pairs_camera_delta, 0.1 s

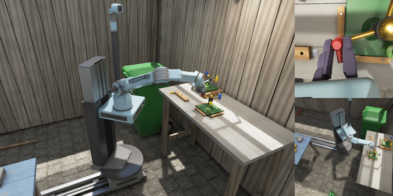R 447 -39 1544, 46 56 69, 58 39 -71, 16. Base. Camera 832, 0 -88 -48

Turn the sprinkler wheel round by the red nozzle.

position x=+5 y=-3 z=+4 rotation rx=-0.2 ry=-3.0 rz=-1.7 grip=-16 | base forward=+0 left=+0 turn_left=+0.0
